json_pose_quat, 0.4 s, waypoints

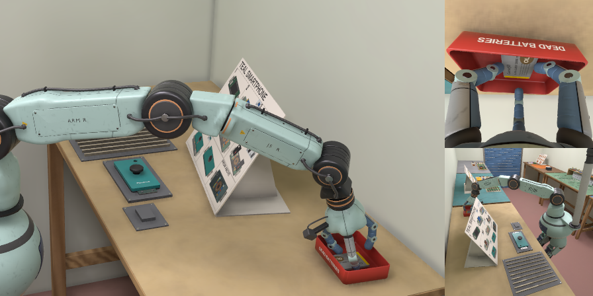R 676 -344 26, 38 0 -93, 44 88 18, 58, tips 0 -37 146, 32 19 146, -32 19 147. Base. Camera -221 -1469 907, 40 81 -42, 91 -41 7
{"arm": {"position": [0.676, -0.344, 0.026], "rotation": [0.187, 0.243, 0.951, 0.050], "gripper": 0.058, "thumb": [0.000, -0.037, 0.146], "index": [0.032, 0.019, 0.146], "middle": [-0.032, 0.019, 0.147]}, "base": [0.000, 0.000, 0.000]}

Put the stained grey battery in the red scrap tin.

{"arm": {"position": [0.674, -0.344, 0.031], "rotation": [0.185, 0.239, 0.952, 0.052], "gripper": 0.060, "thumb": [0.000, -0.039, 0.147], "index": [0.034, 0.018, 0.146], "middle": [-0.033, 0.019, 0.146]}}
